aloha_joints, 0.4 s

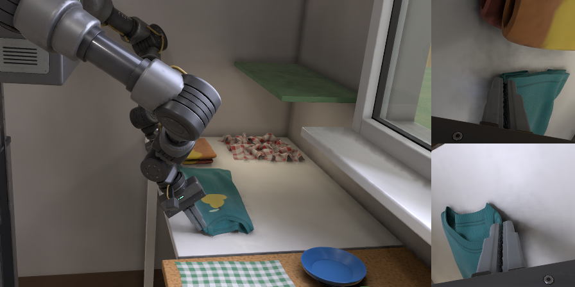R joints 65 20 -124 103 -32 -63 59, 465 -134 763, 55 5 -83, -83 -8 -56, 3. L joints 60 42 -126 112 -4 -66 34, 426 269 764, 55 5 -83, 83 8 55, 3. Torso joints 820. Base. Camera 316 -1285 1386, 14 94 -32, 99 -12 8
[1.041, 0.735, -2.191, 1.954, -0.068, -1.155, 0.589, 0.03, 1.142, 0.346, -2.169, 1.790, -0.565, -1.093, 1.028, 0.03, 0.820, 0.000, 0.000, 0.000]

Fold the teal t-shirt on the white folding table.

[1.042, 0.734, -2.195, 1.953, -0.061, -1.155, 0.586, 0.01, 1.137, 0.348, -2.175, 1.800, -0.557, -1.107, 1.027, 0.00, 0.820, 0.000, 0.000, 0.000]
